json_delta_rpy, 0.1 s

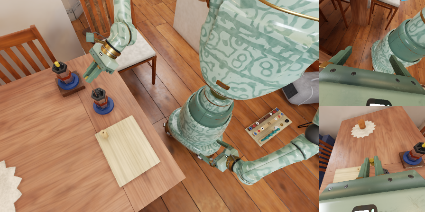R 498 -412 1011, 79 -22 -57, -28 -96 -1, 15. L 307 127 701, -21 -74 -64, -96 27 0, 110. Base. Camera 666 28 1544, -40 -26 -88, -62 78 5

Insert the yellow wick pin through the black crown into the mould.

{"right": {"position": {"x": -4.2, "y": -4.9, "z": 0.9}, "grip": 0.00}}
